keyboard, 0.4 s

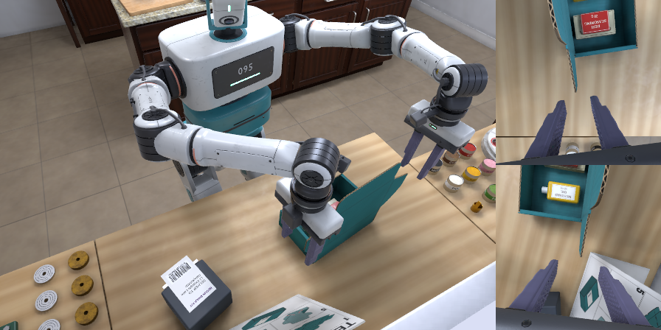R 101 635 331, 0 100 -1, 56 0 -83, 66. L 413 634 543, 0 100 0, -56 0 83, 40. Base. Camera 826, -1 75 66, 100 1 0

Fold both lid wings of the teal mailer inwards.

R> d39 f1 w25 i1 x35 L> a40 s28 x12
